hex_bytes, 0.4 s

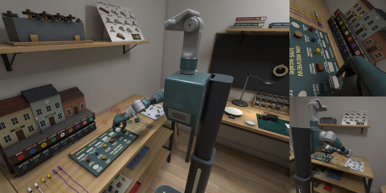R -166 599 788, -20 97 13, -96 -17 -22, 17, tips 15 25 124, 15 69 126, 6 43 74, -10 40 66, -22 39 59. Base. Camera 680, 1 40 91, 100 -2 0

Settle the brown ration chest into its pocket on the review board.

8BE8B68088F7893B7ED2F800800800800800800800800800800800800800800800800800800
